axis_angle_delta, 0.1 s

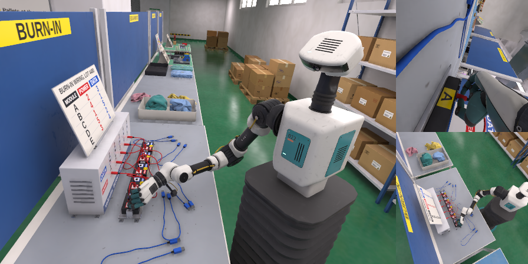R 523 -382 903, 81 -42 -40, 50 86 11, 3, tips 18 33 107, 19 57 109, 7 46 62, -10 43 55, -22 42 51. Base. Camera 734 376 1619, -52 -73 -44, -84 54 8

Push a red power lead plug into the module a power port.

position: -0.4 0.2 0.2; rotation: 0.93 0.32 -0.16 0.1; gripper: 1.6; thumb: -0.1 -0.9 -0.1; index: -0.2 1.2 -0.2; middle: 0.0 -0.2 0.5; ring: 0.0 -0.2 0.4; little: 0.0 -0.2 0.2
base: 0.0 0.0 0.0
